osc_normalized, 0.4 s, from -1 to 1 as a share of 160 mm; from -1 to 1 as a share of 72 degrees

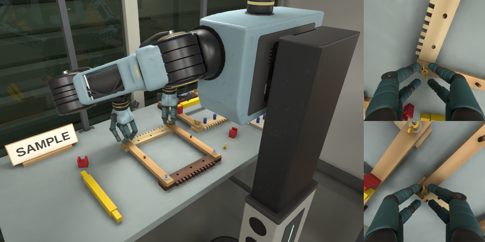R 458 -40 54, 1 0 -100, -68 74 0, 14, tips 19 -15 131, 19 15 131, -19 16 131, -19 -15 131. L 463 182 54, -1 0 -100, -97 -26 1, 14, tips 19 15 131, 19 -15 131, -19 -15 131, -19 15 131. Base. Camera -341 589 641, 65 -57 -50, -66 -76 1

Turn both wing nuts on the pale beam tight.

[0.001, 0.009, 0.008, 0.000, 0.001, 0.028, 0.75, 0.000, 0.000, 0.000, 0.000, 0.000, 0.000, 0.000, 0.000, 0.000, 0.000, 0.000, 0.000, -0.104, 0.026, 0.114, 0.001, -0.005, 0.621, 0.75, 0.000, 0.000, 0.000, 0.000, 0.000, 0.000, 0.000, 0.000, 0.000, 0.000, 0.000, 0.000, 0.000, 0.000, 0.000]
